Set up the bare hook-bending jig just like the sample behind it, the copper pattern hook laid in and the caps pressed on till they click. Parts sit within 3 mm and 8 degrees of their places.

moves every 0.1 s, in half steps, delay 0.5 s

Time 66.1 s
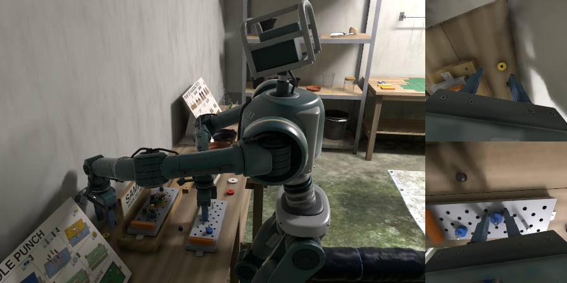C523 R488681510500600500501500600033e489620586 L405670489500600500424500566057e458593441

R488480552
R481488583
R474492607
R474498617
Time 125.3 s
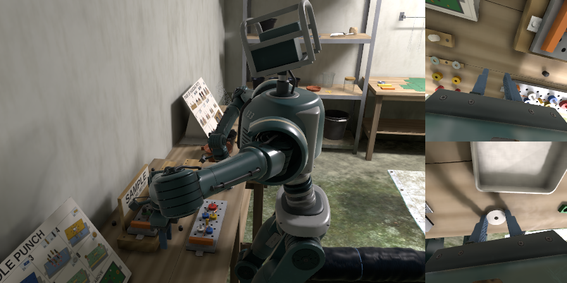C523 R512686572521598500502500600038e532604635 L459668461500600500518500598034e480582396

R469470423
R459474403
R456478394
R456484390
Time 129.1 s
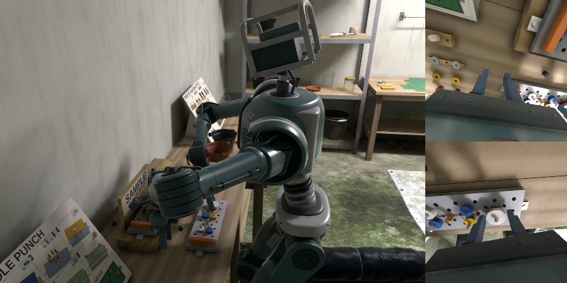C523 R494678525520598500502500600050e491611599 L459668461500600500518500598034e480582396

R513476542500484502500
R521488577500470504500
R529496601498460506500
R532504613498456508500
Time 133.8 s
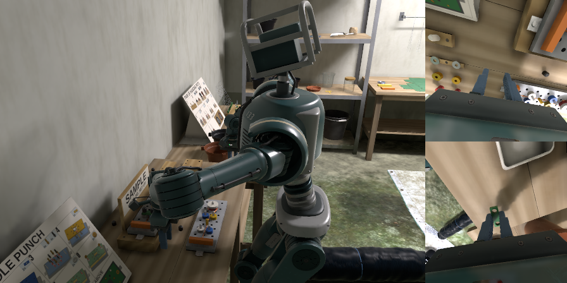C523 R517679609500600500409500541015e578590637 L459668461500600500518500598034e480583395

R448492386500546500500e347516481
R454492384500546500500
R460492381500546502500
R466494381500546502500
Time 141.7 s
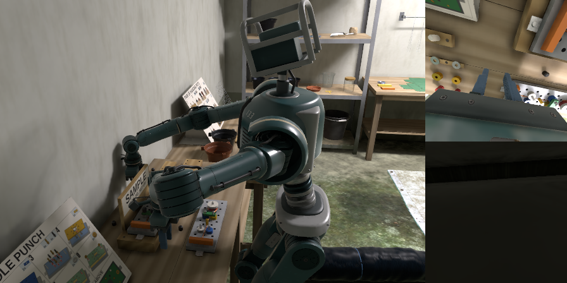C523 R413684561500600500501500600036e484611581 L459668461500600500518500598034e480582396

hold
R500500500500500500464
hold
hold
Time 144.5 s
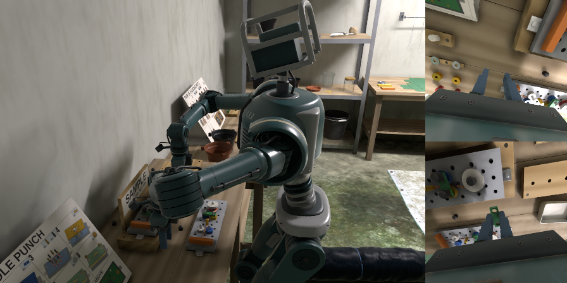C523 R470662534499600500511500599015e492602605 L459668461500600500518500598034e480583396

R527518399498504500500e483518403
R517516421498504500500
R508514446
R505514470
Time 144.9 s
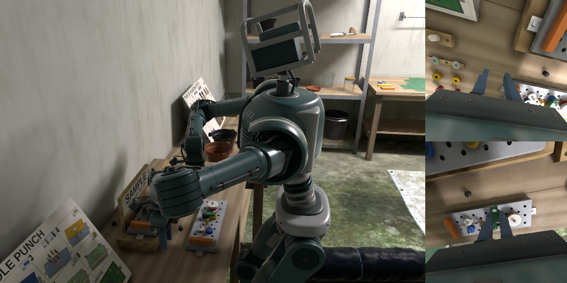C523 R483666509500600501515499599015e484607584 L459668461500600500518500598034e480582396

R502512488
R500510496
hold
hold
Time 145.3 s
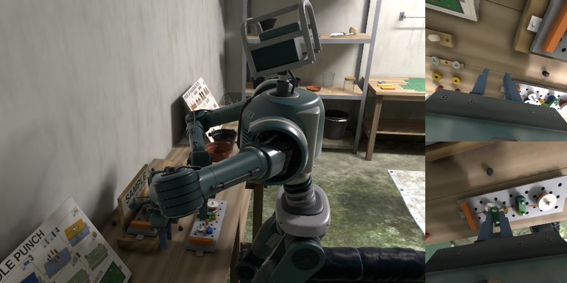C523 R488670492500600500518500598015e482611567 L459668461500600500518500598034e480582396

hold
hold
hold
R500502500500502500500
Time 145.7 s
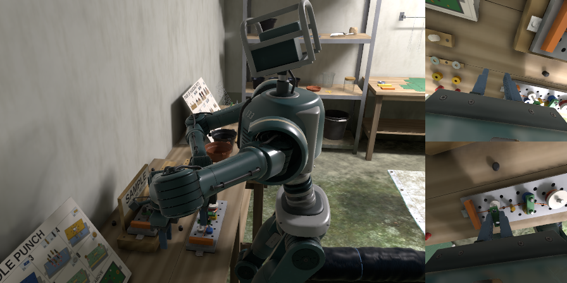C523 R488672490500600500518500598015e482612565 L459668461500600500518500598034e480582396

R502506502
R502512502
R502516500
R500524500
R500528500
R500520500
hold
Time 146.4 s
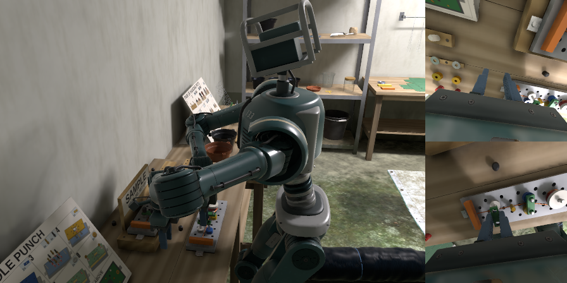C523 R488673490500600500519500598015e482613565 L459668461500600500518500598034e480582396

hold
hold
R500500500498500500517
hold
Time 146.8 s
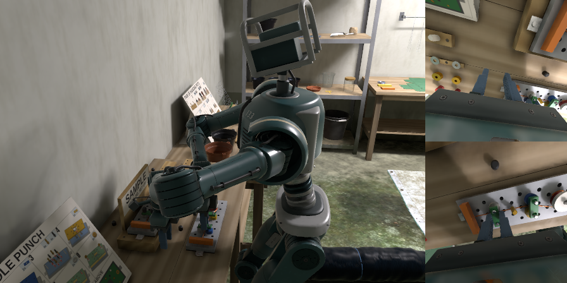C523 R488678490500600500519500598015e483615565 L459668461500600500518500598034e480582396

hold
hold
R500498500
R500478500
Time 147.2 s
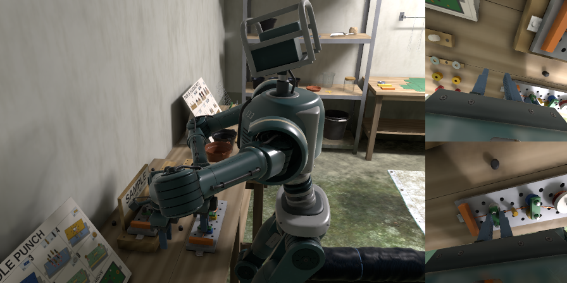C523 R488678490500600500519500598015e483616566 L459668461500600500518500598034e480582396

R498456500
R494454512
R485464530 L500500502
R468476561e500474560 L502508514
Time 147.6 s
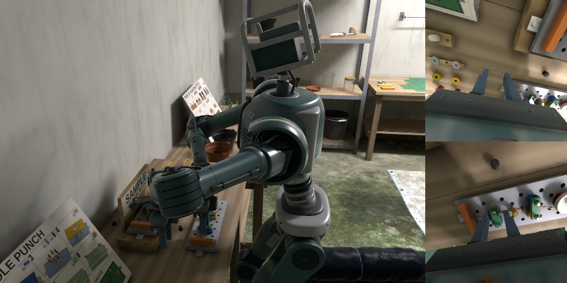C523 R488678490500600499519501598032e483616566 L459668461500600500518500598034e480582396

R451484590e507472586 L505516532
R444492608 L512522564
R444496612 L517524597
R442498612502500500500 L520526615
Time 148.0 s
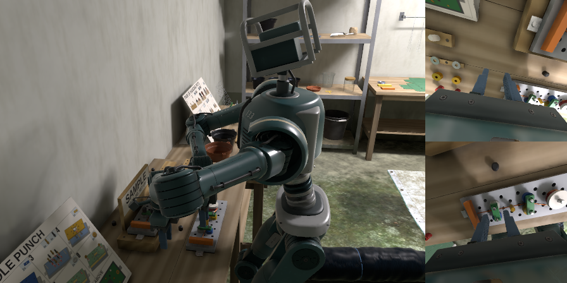C523 R487669493500600499519501598032e482611569 L459668461500600500518500598034e480582396

R442500612 L520526617e440522614
R442502612 L519526603e455522603
R442504612 L515524585e471520587
R442506612 L510520556
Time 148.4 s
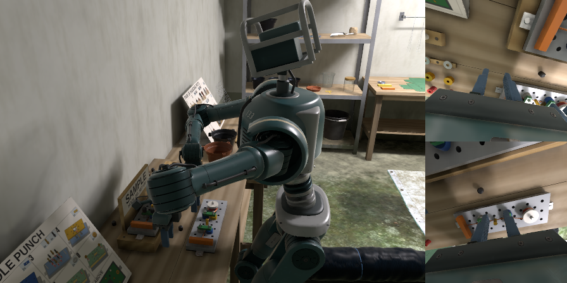C523 R477667511500600499519501598032e485607589 L461672471500600500518500598034e470585407

R442504610e536484549 L505512534
R442508610 L503508516
R442512612
R442516612
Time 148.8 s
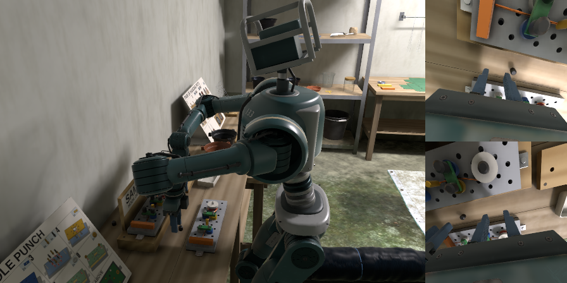C523 R464667535500600499518501598032e494604606 L465678494500600499518501598034e460589429

R442518612
R444520612
R444522610
R442522612e492502492
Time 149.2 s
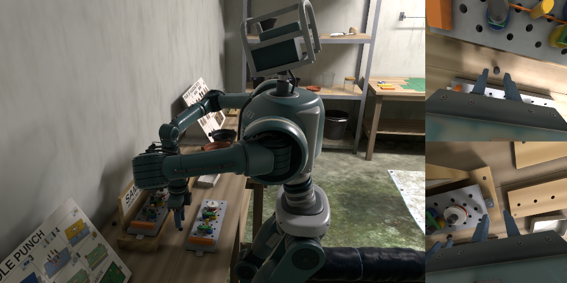C523 R451668558500600500519501598032e501602616 L466680501500600500518500598034e459591434

R442522608
R449520594502500500500
R459520577
R472516551
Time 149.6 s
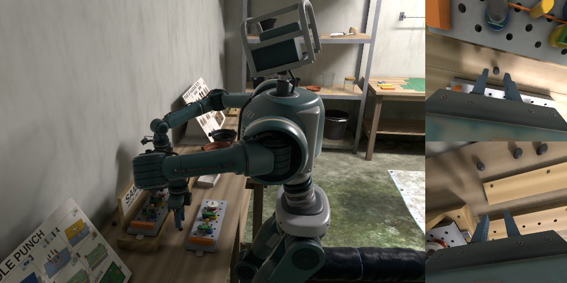C523 R438672583500600499519501598032e503603618 L466680501500600500518500598034e459591434

R483514529
R492508512
hold
R498500500
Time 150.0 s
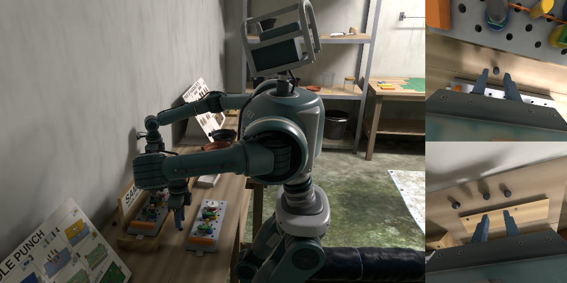C523 R426677604500600500519500598032e499605612 L466680501500600500518500598034e459591434

hold
hold
L500518500
L498532500
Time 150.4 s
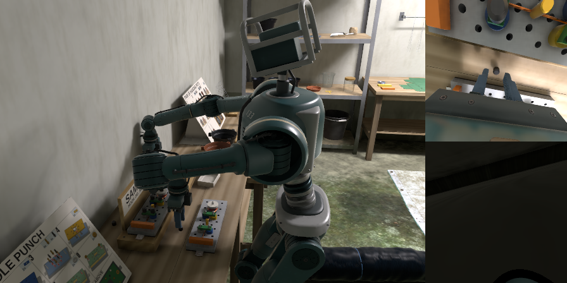C523 R423679610500600500519500598032e496606609 L466680501500600500518500598034e459591434

L500532500
L498522500
hold
L500502500
hold
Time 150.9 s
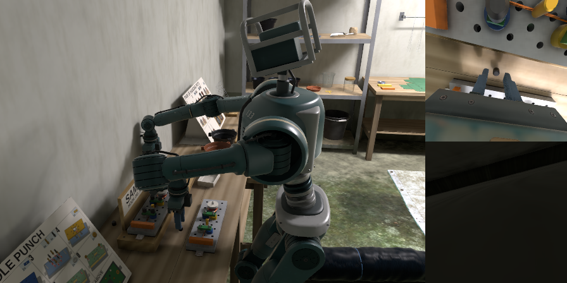C523 R423679610500600500519500598032e496606609 L466684501500600500518500598034e459593435

hold
L500500500502502500467
hold
L500500500500500500500
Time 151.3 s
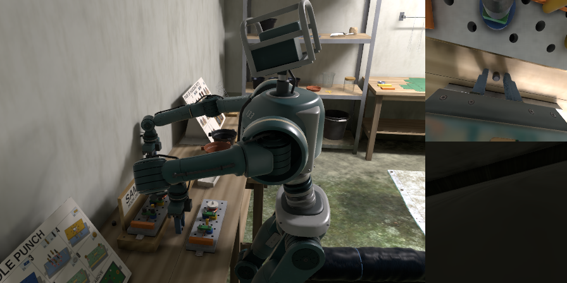C523 R423679610500600500519500598032e496606609 L466686501500600500518500598034e459595435

hold
hold
hold
L500498500
L500482500
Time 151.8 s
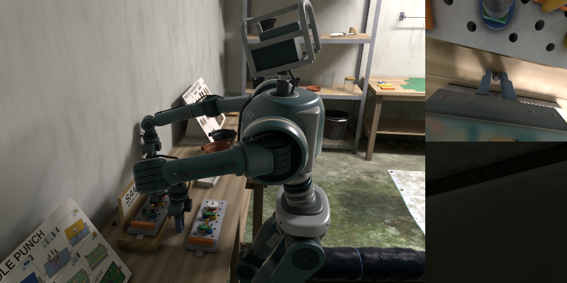C523 R423679610500600500519500598032e496606609 L466686501500600501519499598016e459595435

L502464498
L510454496500498500500
L522452491500496500500
L543452481500490500500
L563458474500486500500
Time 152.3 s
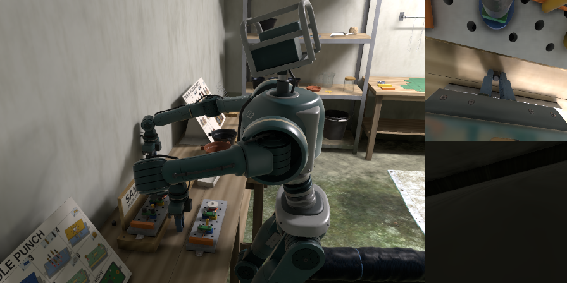C523 R423679610500600500519500598032e496606609 L466685501500600500519500598015e459594435

L575470470500486500500
L575482470498486500500
L565494474498488498500
L553502480500490498500
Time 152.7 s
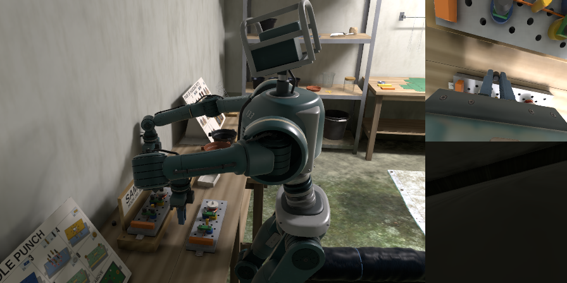C523 R423679610500600500519500598032e496606609 L473674498500600501514499599015e460588431

L537506485500492500500
L522506491
L510508496
L502508498
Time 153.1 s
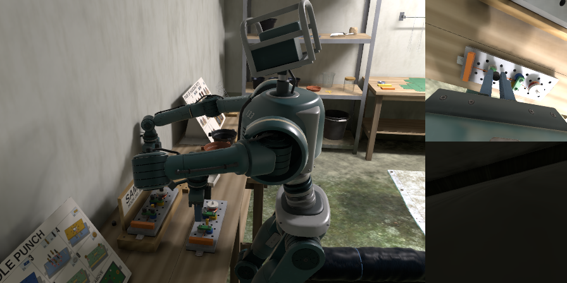C523 R423679610500600500519500598032e496606609 L486670493500600500505500600015e461587428

hold
hold
hold
hold
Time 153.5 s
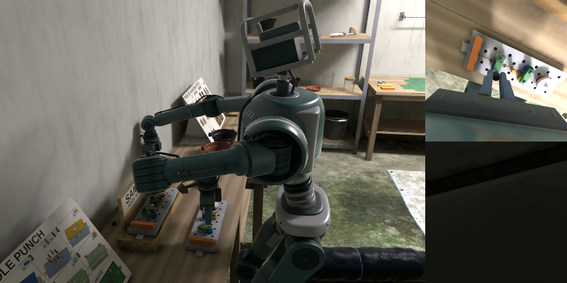C523 R423679610500600500519500598032e496606609 L492672490500600500501500600015e461590428

hold
R500516500500498500500 L500504502500500498500e500498506
R498532498 L500510502e500502504
R498534498 L500514500e500508502
R500522500 L500516500e500510504
R500510500 L502516500
L502514500
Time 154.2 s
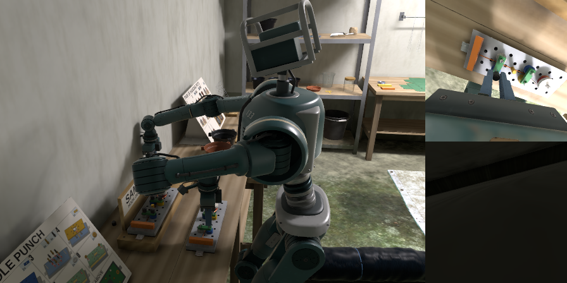C523 R423680610500600500518500598032e496607609 L492673490500600500502500600015e461590428

L500512500
L500514498
L498514498
hold
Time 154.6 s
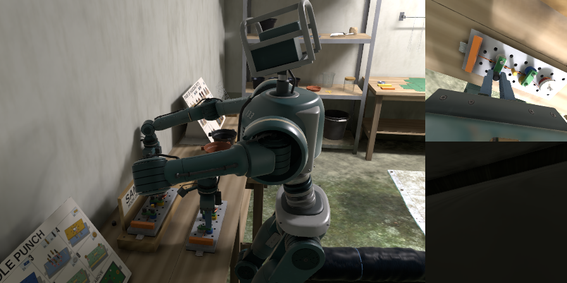C523 R423686610500600500518500598032e495610606 L492676490501600500502500600015e461592428

L500506500
L500502498
R500500500 L500500500
hold
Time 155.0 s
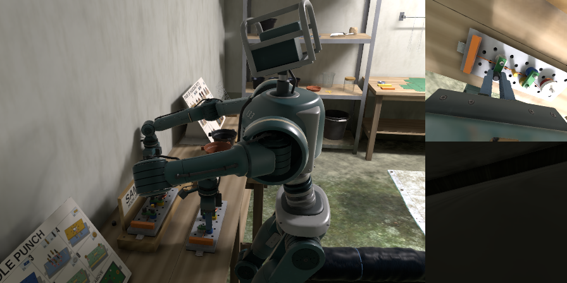C523 R423685610500600500518500598032e495609606 L492676491500600500502500600015e461592429

hold
hold
R500500500500500500468 L500500500500500500533
hold
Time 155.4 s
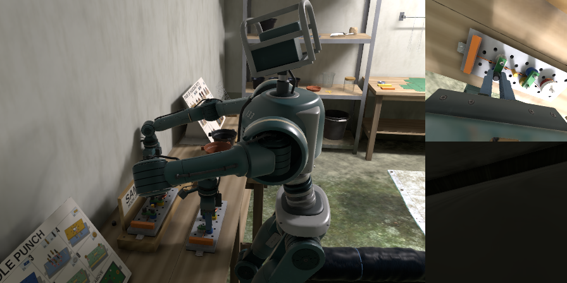C523 R423686610500600500518500598032e495610606 L492676490500600500502500600015e461592428

hold
hold
hold
hold
R500490500 L500492500
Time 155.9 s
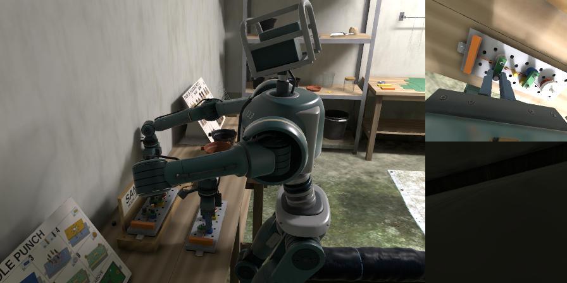C523 R423685610500600500518500598028e495609606 L492676490500600500502500600025e461592429

R500468500 L500478500
R504458494 L492464502500496500500
R515462480 L480456505500490500500
R533472457498498500500e531476543 L454450510500478500500
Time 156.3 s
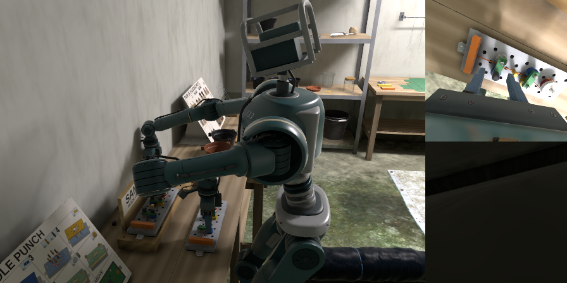C523 R423685610500600500518500598015e495609606 L492676490500600500502500600048e461592429

R554480432498496500500 L425446516500464500500
R571486414500494498500 L403442521500454500500
R579488405500494498500 L395442525500450500500e504464492
R581490401498494498500 L391440524500448500500e502468506
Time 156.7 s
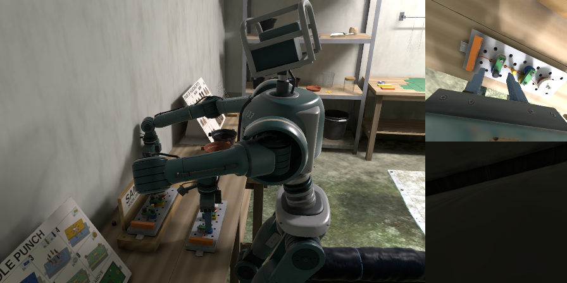C523 R424678608500600500518500598015e498606611 L490669491500600500498500600048e461588427

R583492397498494498500 L389440524500446502500e500472514
R583494399 L391446522500448500500e497478522
R583492399500496500500 L389448524500448502500
R583494399500494500500 L389454526500448502500
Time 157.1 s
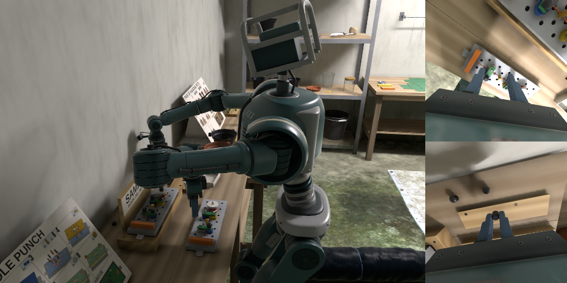C523 R436675594499600501515499599015e506602620 L474659494501600500472500596048e463580423

R581494399498494498500 L389464524500448502500
R579496399498494498500e473510475 L389476524500448502500
R581496399500494498500e463512465 L389484524500446502500
R581496399500494500500e457516455 L397490523500450502500
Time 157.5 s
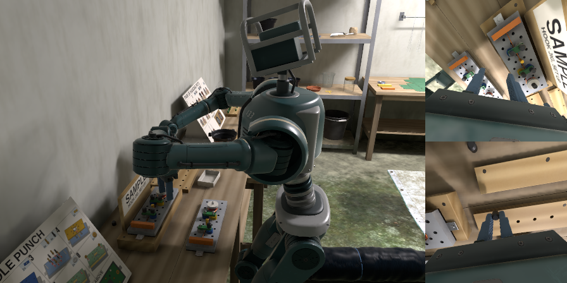C523 R454673573500600500511500599015e509602623 L450646499501600500437500578048e462575428

R583496399500494500500 L413500519500460502500
R577496407500494500500 L436512514500470502500
R565496422 L458526509500480502500
R548498442498496498500 L476544505498490502500
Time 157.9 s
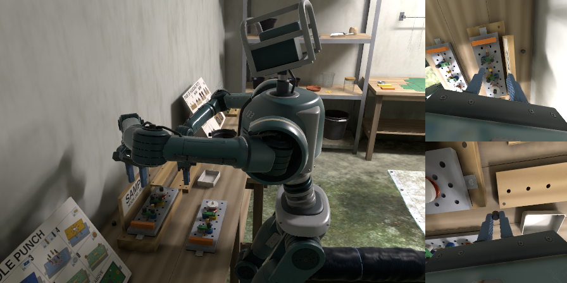C523 R474672549500600500506500600015e504604618 L423639505501600500410500543048e460575440

R531502461 L490570504498496502500
R517502479 L496584502
R506504492500500500500 L500588498
L502576498
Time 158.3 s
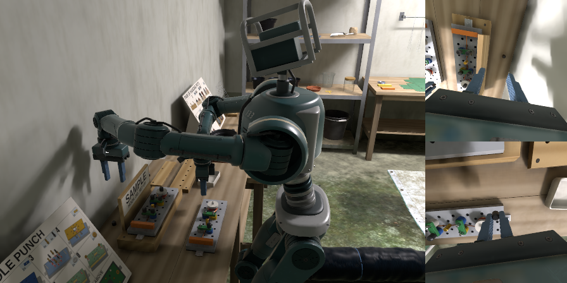C523 R489671532499600501502499600015e494610605 L410639508501600501402501521048e458579452

R500502500 L500552500
L500526502
L500510500
hold
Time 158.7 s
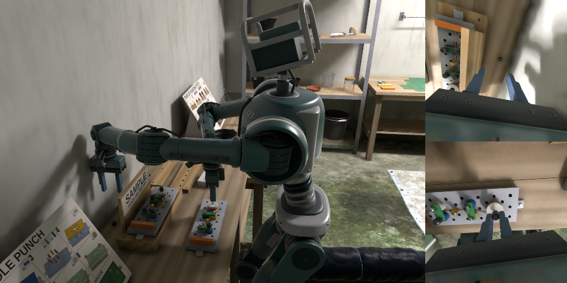C523 R496671524500600500501500600015e492612600 L407654509500600500402500518048e458587455

hold
hold
hold
R498506500
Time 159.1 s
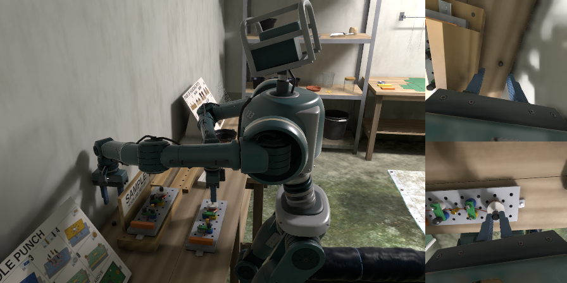C523 R496671524500600500501500600015e492612600 L408664509500600500402500518048e458591456

R498510500500500502500
R500514502
R502516500
R500516500
R500514500
R500512500
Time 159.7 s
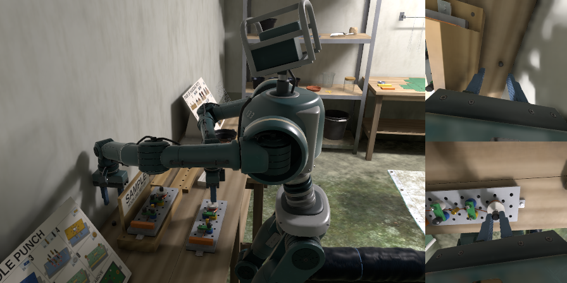C523 R495672524500600500501500600015e492613600 L408664509500600500402500518048e458591456

R500514500
R500516502
R500512502
R500506502
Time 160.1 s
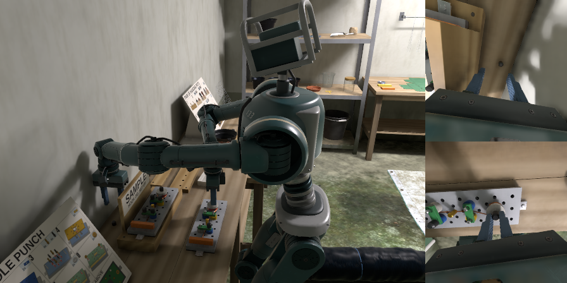C523 R495675524499600500501500600015e493614600 L408664509500600500402500518048e458591456

R500502502
R500500502
hold
hold
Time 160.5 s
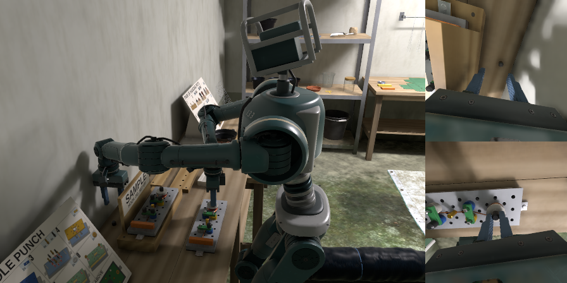C523 R495676524499600500501500600015e493614600 L408664509500600500402500518048e458591456

R500500500500500500517
hold
hold
hold
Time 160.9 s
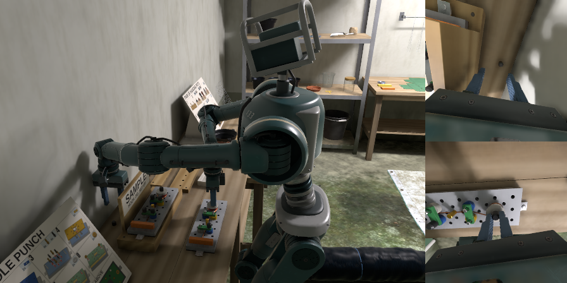C523 R495676524499600500501500600015e493614600 L408664509500600500402500518048e458591456

R500496500
R500478500e492482498
R498458500
R486456508
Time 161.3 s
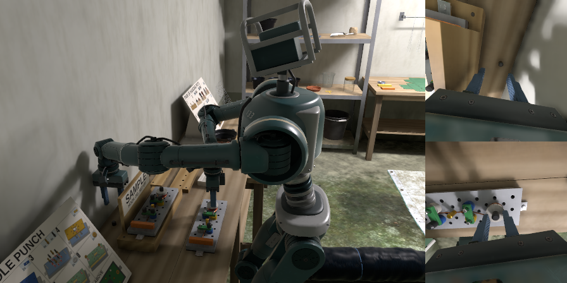C523 R495676525499600500501500600032e493614600 L408664509500600500402500518048e458591456

R469464521500502500500
R443472542500504500500
R418478559500506498500
R404482569500506498500
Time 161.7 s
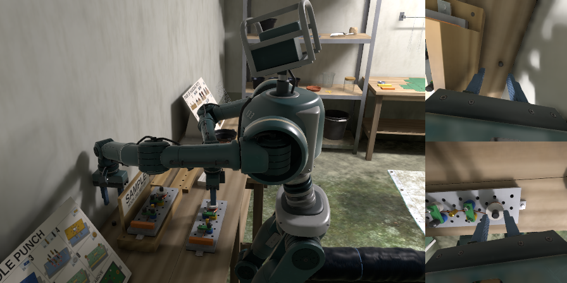C523 R495671524499600500501500600032e492611600 L408664509500600500402500518048e458592456

R398486573500506500500
R398490573500506500500
R400492573500506500500e509478516
R400494573502508502500
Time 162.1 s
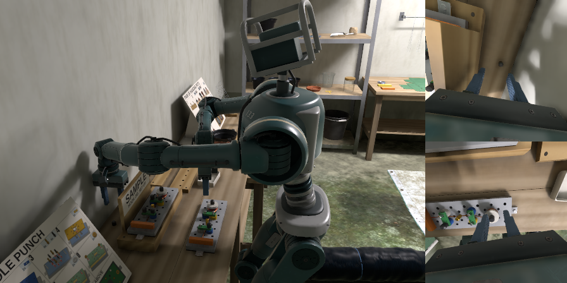C523 R481664534500600500504500600032e495605607 L408664509500600500402500518048e458592456

R400498573502508502500
R400506573500506500500
R400514573500506500500
R400524571500506502500
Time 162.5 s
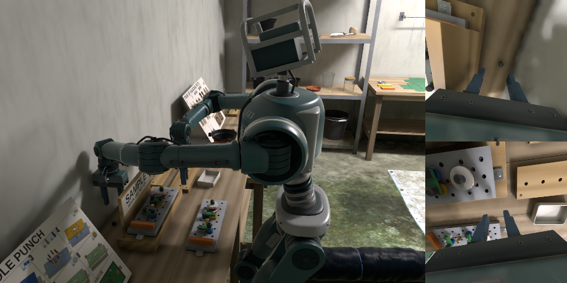C523 R462662548500600500508500600032e499601613 L408664509500600500402500518048e458592456

R402534571502506502500e469510459
R416542559502506500500e468512451
R432548548
R455550533502502502500
